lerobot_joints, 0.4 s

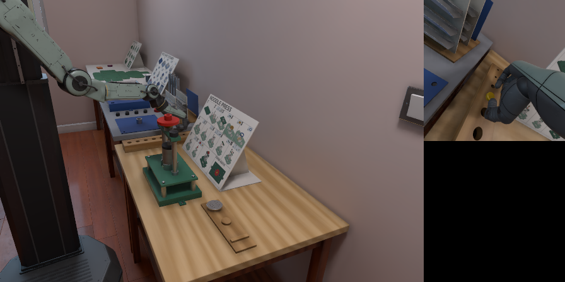R joints -105 27 53 -20 -44 32, -59 664 814, 1 4 -100, 13 99 5, 19, tips 22 30 128, 23 83 130, 8 52 90, -13 49 80. Torso joints 765. Base. Camera 1246 85 1397, -78 47 -40, 51 86 3
{"j1.pos": -104.6, "j2.pos": 27.0, "j3.pos": 52.8, "j4.pos": -20.3, "j5.pos": -44.3, "j6.pos": 32.1, "grip.pos": 16, "thumb_x.pos": 22.4, "thumb_y.pos": 29.8, "thumb_z.pos": 128.3, "index_x.pos": 22.9, "index_y.pos": 82.6, "index_z.pos": 130.3, "middle_x.pos": 8.0, "middle_y.pos": 52.5, "middle_z.pos": 89.8, "ring_x.pos": -13.5, "ring_y.pos": 48.7, "ring_z.pos": 80.1, "t1.pos": 764.9, "forward.pos": 0.0, "left.pos": 0.0, "turn_left.pos": 0.0}

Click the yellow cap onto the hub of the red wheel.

{"j1.pos": -104.5, "j2.pos": 27.5, "j3.pos": 49.0, "j4.pos": -22.0, "j5.pos": -40.4, "j6.pos": 34.3, "grip.pos": 16, "thumb_x.pos": 22.5, "thumb_y.pos": 29.6, "thumb_z.pos": 128.5, "index_x.pos": 22.7, "index_y.pos": 83.2, "index_z.pos": 130.4, "middle_x.pos": 7.2, "middle_y.pos": 52.5, "middle_z.pos": 89.4, "ring_x.pos": -13.5, "ring_y.pos": 48.7, "ring_z.pos": 80.3, "t1.pos": 764.9, "forward.pos": 0.0, "left.pos": 0.0, "turn_left.pos": 0.0}
